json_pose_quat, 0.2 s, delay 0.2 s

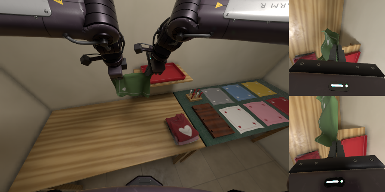R 561 -14 525, 40 32 -86, 86 19 47, 2. L 532 125 522, 46 10 -88, 86 19 47, 3. Base. Head 0 45. Camera 138 0 787, 70 0 -71, 0 -100 0
{"right": {"position": [0.561, -0.014, 0.525], "rotation": [0.067, 0.584, 0.767, 0.257], "gripper": 0.002}, "left": {"position": [0.532, 0.125, 0.522], "rotation": [0.151, 0.609, 0.755, 0.190], "gripper": 0.003}, "base": [0.000, 0.000, 0.000], "head": [0.001, 0.787]}

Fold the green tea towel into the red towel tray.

{"right": {"position": [0.561, -0.014, 0.549], "rotation": [0.067, 0.584, 0.767, 0.258], "gripper": 0.001}, "left": {"position": [0.532, 0.125, 0.547], "rotation": [0.151, 0.608, 0.756, 0.190], "gripper": 0.000}}
